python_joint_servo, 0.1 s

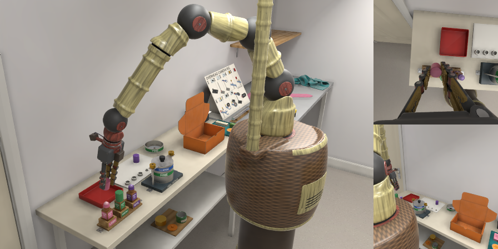R joints -68 30 37 77 -25 29 -114, 332 590 162, 25 7 -97, 40 -92 4, 29. Torso joints 373. Base. Camera -751 1131 913, 69 -60 -40, -65 -76 1
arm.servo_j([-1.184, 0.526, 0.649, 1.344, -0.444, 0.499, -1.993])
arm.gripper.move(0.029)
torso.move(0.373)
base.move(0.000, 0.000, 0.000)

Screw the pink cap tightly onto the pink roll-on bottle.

arm.servo_j([-1.169, 0.627, 0.526, 1.312, -0.116, 0.620, -2.533])
arm.gripper.move(0.000)
